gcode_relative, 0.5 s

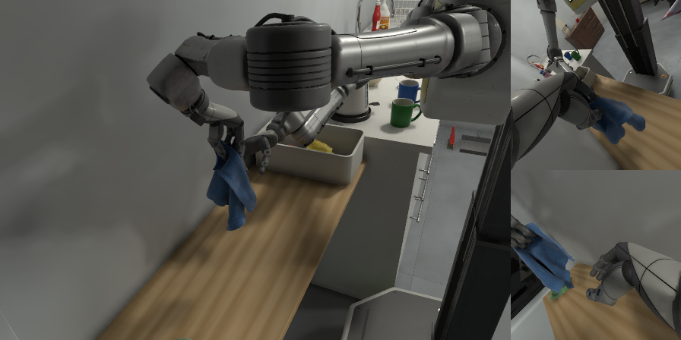R 541 153 211, -31 86 -40, 94 34 0, 26, tips 15 30 134, 25 72 136, 7 72 135, -11 73 131. L 531 318 355, 11 -3 -99, 52 86 3, 0, tips 18 -48 131, 27 -64 135, 6 -64 135, -11 -59 132. Camera 139 1014 818, 35 -77 -54, -92 -38 -6

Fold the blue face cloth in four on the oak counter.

T2 G91 G1 X-1.5 Y-2.4 Z-1.6 A-0.2 B0.1 C-11.2 S0.0
